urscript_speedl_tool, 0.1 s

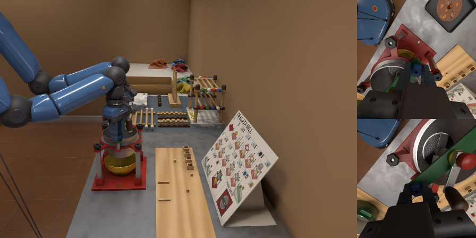R -209 460 945, 0 100 0, 46 0 89, 25. L -226 459 1132, 0 100 0, 83 0 56, 26. Base. Camera 683, 2 37 93, 100 -4 0

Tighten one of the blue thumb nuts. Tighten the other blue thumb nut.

speedl(in_tool([0.003, 0.002, -0.006, 0.00, 0.00, 0.00]), a=5) # right
rq_move(231) # right
speedl(in_tool([0.006, -0.002, 0.003, 0.00, 0.00, -0.03]), a=5) # left
rq_move(231) # left
set_base([0.000, 0.000, 0.00])
